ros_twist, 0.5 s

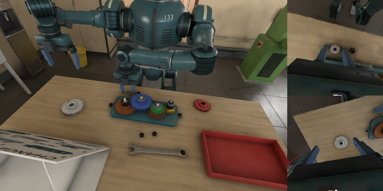R 366 -347 182, 0 0 -100, -1 100 0, 110. L 304 -96 14, 0 0 -100, 1 100 0, 44. Base. Camera 822 56 502, -71 -10 -69, -16 99 3

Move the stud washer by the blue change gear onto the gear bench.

right_twist: {linear: {x: 0.000, y: 0.000, z: 0.000}, angular: {x: 0.00, y: 0.00, z: 0.00}}
right_gripper: {position: 0.110}
left_twist: {linear: {x: 0.068, y: 0.068, z: 0.130}, angular: {x: 0.00, y: 0.00, z: 0.00}}
left_gripper: {position: 0.044}
cmd_vel: {linear: {x: 0.000, y: 0.000}, angular: {z: 0.000}}
